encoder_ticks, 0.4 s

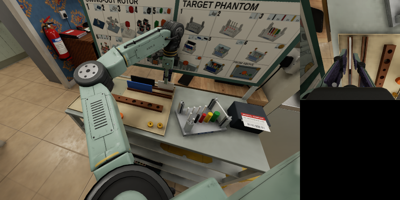R joints -8 102 79 85 -101 -101 52, 680 -324 948, 0 0 -100, -76 65 0, 18. Torso joints 618. Base. Head -23 47. Camera 229 -31 1347, 63 -27 -73, -39 -92 0
1957,3206,2952,3012,898,894,2635,18,618,0,0,2048,1787,2583

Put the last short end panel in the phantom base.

1952,3199,2968,3024,902,913,2633,18,617,0,0,2048,1787,2583
